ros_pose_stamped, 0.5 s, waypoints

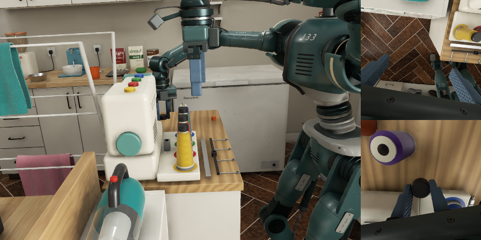R 556 -229 81, 0 0 -100, -99 -14 0, 30. L 501 306 328, 0 0 -100, -26 -96 0, 110. Base. Camera 618 960 480, -10 -94 -33, -99 13 -5
right_pose: {position: {x: 0.5555, y: -0.2289, z: 0.0812}, orientation: {x: -0.755, y: 0.655, z: -0.002, w: 0.000}}
right_gripper: {position: 0.0303}
left_pose: {position: {x: 0.5014, y: 0.3059, z: 0.3282}, orientation: {x: -0.991, y: 0.132, z: 0.002, w: 0.001}}
left_gripper: {position: 0.1100}
base: {forward: 0.0000, left: 0.0000, turn_left: 0.000}

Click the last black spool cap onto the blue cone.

right_pose: {position: {x: 0.5035, y: -0.2043, z: 0.1706}, orientation: {x: -0.879, y: 0.477, z: 0.001, w: -0.003}}
right_gripper: {position: 0.0008}
base: {forward: -0.0001, left: 0.0000, turn_left: 0.000}
